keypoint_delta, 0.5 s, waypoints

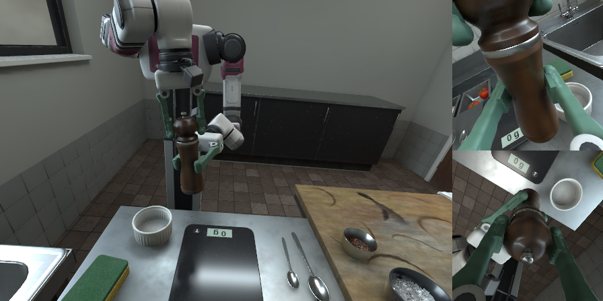R -74 165 431, 13 99 -2, -96 12 -24, 49. L -66 248 424, -31 12 -94, -94 12 32, 39. Camera 422, 4 44 90, 100 -8 0

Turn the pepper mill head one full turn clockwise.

R501500500471503439526498561 L500500501537496487464505512
